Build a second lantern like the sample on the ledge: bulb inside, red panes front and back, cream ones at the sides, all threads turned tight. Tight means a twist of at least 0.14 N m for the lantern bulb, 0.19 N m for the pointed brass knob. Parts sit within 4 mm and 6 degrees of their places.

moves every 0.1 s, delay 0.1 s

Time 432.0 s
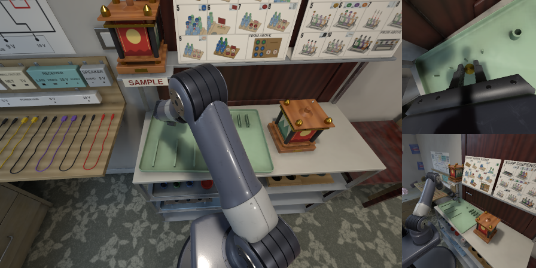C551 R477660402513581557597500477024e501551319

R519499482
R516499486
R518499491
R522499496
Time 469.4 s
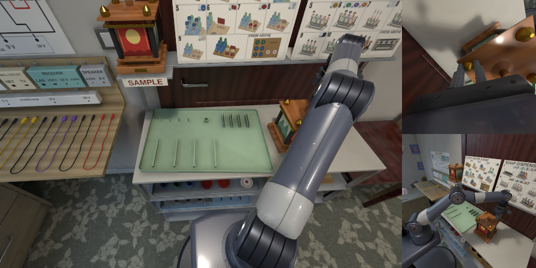C551 R625625396500600500480500402024e578561326

hold
hold
R500499500501500500510
R500499500501500500507
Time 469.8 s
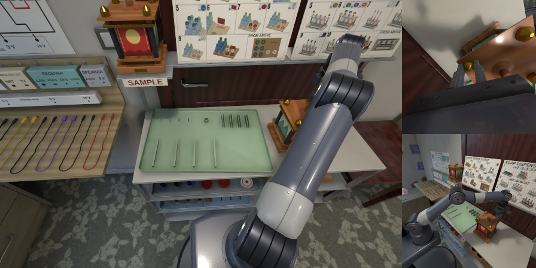C551 R625625396500600500480500402025e578561326

R500499499500499500500
hold
R499500498500496500500
R499500498500478500500
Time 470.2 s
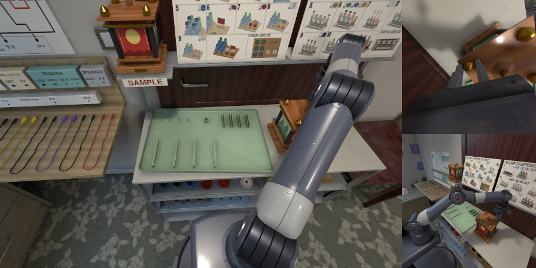C551 R625625396500600500481500402031e578561326

R499499499500458500500
R500499499500449500500
R500499499500447500500
R500499499500447500500
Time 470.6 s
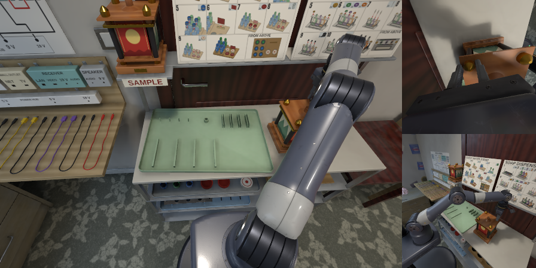C551 R625625396500600500541500409031e578561326

R499499499500447499500
R499499499500447499500
R499499499500447500500
R500499499500447500500
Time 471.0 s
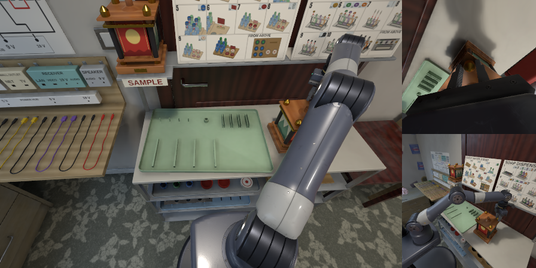C551 R625625396500600500594500465031e578561326

R500499499500447500500
R500499499500448500500
R499499499500447500500
R499499499500447500500
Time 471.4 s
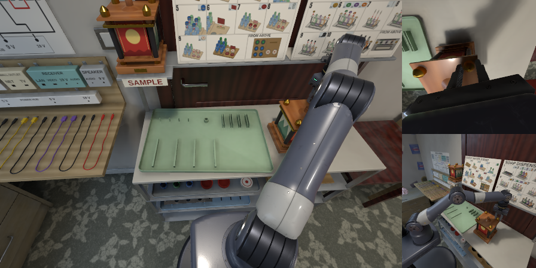C551 R625625396500600500590500543031e578561326

R499499499500447500500
R500499499500447500500
R500499499500448499500
R500499499500447499500
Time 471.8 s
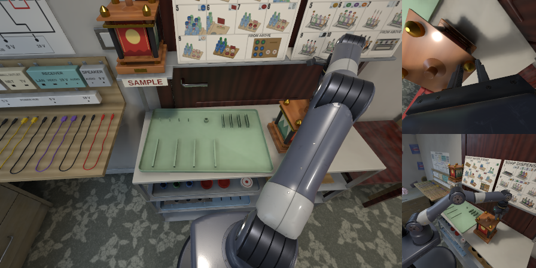C551 R625625396500600500533500595031e578561326

R499499499500447500500
R500499499500447500500
R500499499500451500500
R500499499500469500500
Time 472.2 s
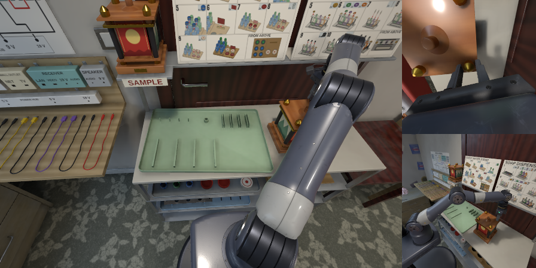C551 R625625396500600500456500590031e578561326

R499499499500488500500
hold
hold
R500499499501501500487
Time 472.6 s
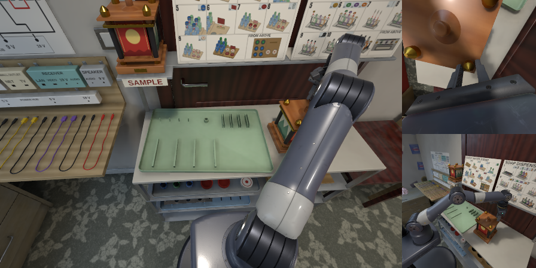C551 R625625396500600500440500580031e578561326

hold
R500499499500500500500
hold
R499499499500504500500
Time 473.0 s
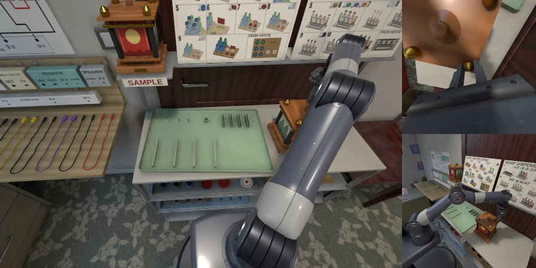C551 R625625396500600500440500580024e578561326

R499499499500522500493
R499499499500542500500
R499499499500551500504
R499499500500552500500
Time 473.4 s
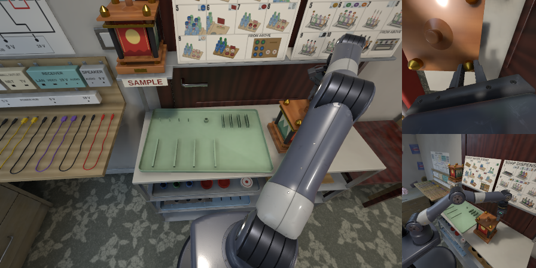C551 R625625396500600500478500598024e578561326

R499499500500553500500
R499499500500553500500
R499499500500553500500
R499499500501554500500
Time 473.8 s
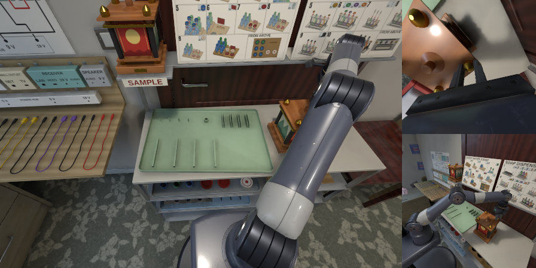C551 R625625396500600500554500584024e578561326

R499499500501553500500
R499499500500553500500
R499499500500553500500
R499499500501553500500
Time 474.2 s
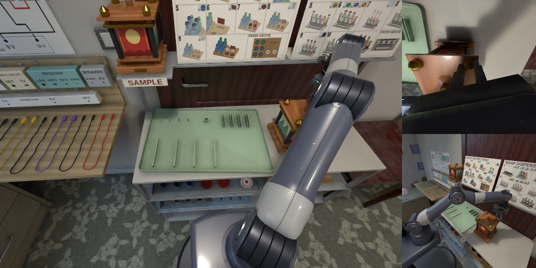C551 R625625396500600499598500520024e578561326

R499499500501553500500
R499499500501553500500
R500499500500553500500
R500499500500553500500
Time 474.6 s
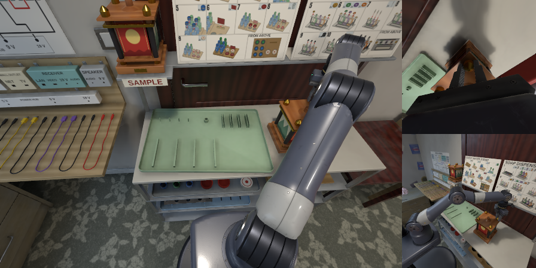C551 R625625396500600500583500444024e578561326

R500499500501553500500
R500499500501553500500
R500499500501554500500
R500499500501550500500
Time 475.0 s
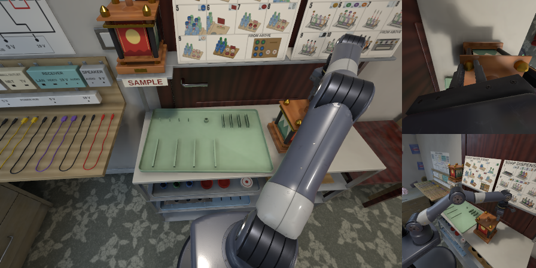C551 R625625396500600500518500402024e578561326

R500499500501531500500
hold
R500499500500502500500
hold
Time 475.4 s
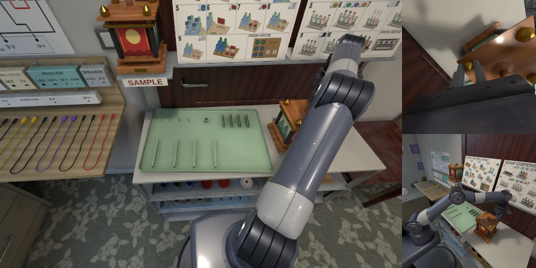C551 R625625396500600500480500402024e578561326

hold
R500499500501499499510
R500499500501499499507
hold
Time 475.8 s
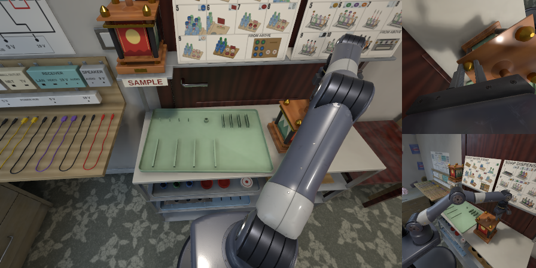C551 R625625396500600500480500402030e578561326

hold
R499499498500496500500
R499499498500478500500
R500499499500458500500
